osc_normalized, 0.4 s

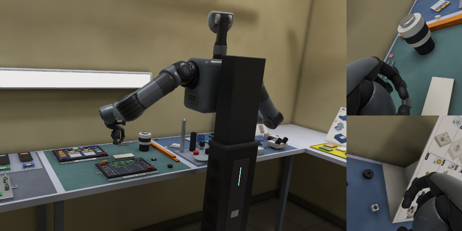R 423 -505 98, -1 -1 -100, 78 -62 0, 16, tips 17 23 108, 26 69 109, 6 44 75, -13 40 67. L 404 347 77, 2 -2 -100, -69 72 -2, 1, tips 17 -33 107, 25 -57 109, 6 -45 64, -14 -42 56. Base. Camera -1025 972 588, 81 -55 -21, -55 -83 8

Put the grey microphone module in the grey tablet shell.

[0.000, 0.000, 0.000, 0.000, 0.000, 0.000, 0.65, 0.000, 0.000, 0.000, 0.000, 0.000, 0.000, 0.000, 0.000, 0.000, 0.000, 0.000, 0.000, -0.436, 0.094, -0.005, -0.019, 0.006, -0.456, 1.00, 0.000, 0.000, 0.000, 0.000, 0.000, 0.000, 0.000, 0.000, 0.000, 0.000, 0.000, 0.000, 0.000, 0.000, 0.000]
